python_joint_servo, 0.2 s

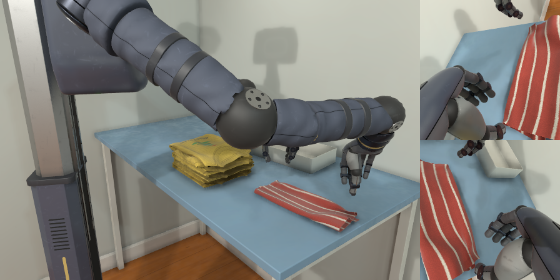R joints 48 31 -49 62 83 -67 -60, 606 -192 93, -2 -2 -100, 30 95 -2, 42, tips 15 18 124, 21 75 125, 4 75 125, -12 76 121, -28 78 109. L joints 44 25 -74 103 18 -70 58, 498 13 93, 0 -2 -100, -95 30 0, 42, tips 15 -18 124, 21 -75 125, 4 -75 125, -13 -76 122, -28 -78 110. Torso joints 804. Base. Camera 173 -854 442, 13 94 -30, 99 -15 -2
right.servo_j([0.844, 0.537, -0.851, 1.084, 1.448, -1.173, -1.050])
right.gripper.move(0.042)
right.move_thumb(0.015, 0.018, 0.124)
right.move_index(0.021, 0.075, 0.125)
right.move_middle(0.004, 0.075, 0.125)
right.move_ring(-0.012, 0.076, 0.121)
right.move_little(-0.028, 0.078, 0.109)
left.servo_j([0.759, 0.443, -1.284, 1.797, 0.320, -1.226, 1.014])
left.gripper.move(0.042)
left.move_thumb(0.015, -0.018, 0.124)
left.move_index(0.021, -0.075, 0.125)
left.move_middle(0.004, -0.075, 0.125)
left.move_ring(-0.013, -0.076, 0.122)
left.move_little(-0.028, -0.078, 0.110)
torso.move(0.804)
base.move(0.000, 0.000, 0.000)

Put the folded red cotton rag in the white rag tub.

right.servo_j([0.882, 0.513, -0.851, 1.001, 1.514, -1.272, -1.240])
right.move_thumb(0.015, 0.019, 0.124)
left.servo_j([0.796, 0.483, -1.321, 1.820, 0.394, -1.135, 0.908])
left.gripper.move(0.041)
left.move_thumb(0.015, -0.019, 0.124)
left.move_index(0.021, -0.076, 0.125)
